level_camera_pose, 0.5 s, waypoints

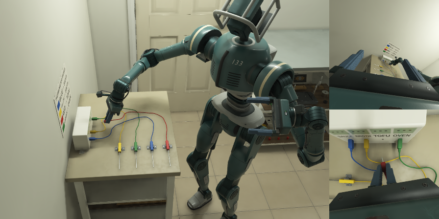R -263 1077 1236, -37 92 -12, -32 -1 95, 12. L 308 683 820, -99 7 12, 9 -34 94, 110. Base. Camera 1144, 2 63 78, 100 -3 0
R434769559463592488468499595012 L577671455401507512509466594110 B500500500

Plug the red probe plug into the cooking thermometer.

R426773556460592497492500600000
